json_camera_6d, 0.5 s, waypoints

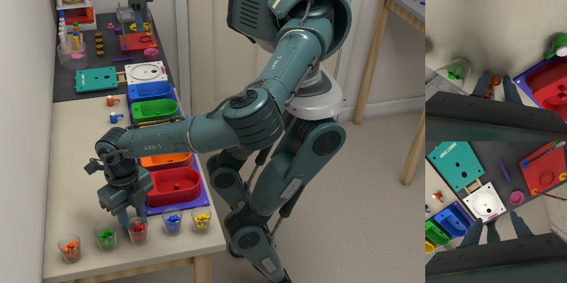R -225 -376 1473, 0 78 63, 7 -63 78, 60. L -174 181 1031, 9 82 56, 67 -47 58, 33. Base. Camera 801, 0 -78 -63
{"right": {"position": [-0.225, -0.376, 1.473], "rotation": [-0.998, -0.042, 0.054, 0.069, -0.628, 0.775], "gripper": 0.060}, "left": {"position": [-0.174, 0.181, 1.031], "rotation": [-0.739, -0.322, 0.591, 0.667, -0.466, 0.581], "gripper": 0.033}, "base": [0.000, 0.000, 0.000]}

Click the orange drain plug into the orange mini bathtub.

{"right": {"position": [-0.225, -0.376, 1.473], "rotation": [-0.998, -0.042, 0.054, 0.069, -0.628, 0.775], "gripper": 0.060}, "left": {"position": [-0.175, 0.181, 1.031], "rotation": [-0.740, -0.322, 0.591, 0.667, -0.466, 0.581], "gripper": 0.000}, "base": [0.000, 0.000, 0.000]}
